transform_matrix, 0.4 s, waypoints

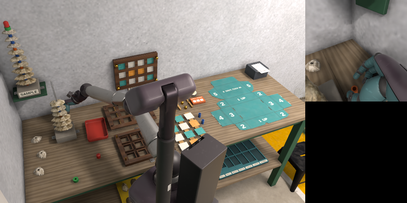R 795 154 52, -20 55 -81, 94 34 0, 16, tips 15 25 124, 16 68 125, 6 43 74, -10 40 66, -22 39 60. Base. Camera -425 540 1152, 57 -52 -64, -67 -74 1
matrix: -0.275 0.940 -0.202 0.795 0.759 0.341 0.554 0.154 0.590 -0.001 -0.808 0.052; gripper: 0.016; thumb: 0.015 0.025 0.124; index: 0.016 0.068 0.125; middle: 0.006 0.043 0.074; ring: -0.010 0.040 0.066; little: -0.022 0.039 0.060
base: 0.000 0.000 0.000

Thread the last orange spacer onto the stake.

matrix: -0.275 0.940 -0.202 0.796 0.760 0.341 0.554 0.152 0.589 -0.002 -0.808 0.025; gripper: 0.013; thumb: 0.015 0.028 0.124; index: 0.015 0.066 0.125; middle: 0.006 0.044 0.075; little: -0.021 0.039 0.059
